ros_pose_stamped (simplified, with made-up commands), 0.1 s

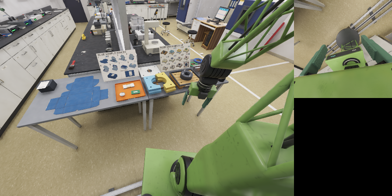R 393 -37 281, 0 0 -100, -10 -99 0, 104. Base. Head 5 49. Camera 18 202 735, 66 6 -75, 9 -100 0
pose: {position: {x: 0.3930, y: -0.0372, z: 0.2814}, orientation: {x: 0.999, y: -0.051, z: -0.002, w: 0.000}}
gripper: {position: 0.1040}
base: {forward: 0.0000, left: 0.0000, turn_left: 0.000}
head: {pan: 0.091, tilt: 0.850}

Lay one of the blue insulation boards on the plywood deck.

pose: {position: {x: 0.3930, y: -0.0372, z: 0.2644}, orientation: {x: 0.999, y: -0.051, z: -0.002, w: 0.000}}
base: {forward: 0.0000, left: -0.0001, turn_left: 0.000}
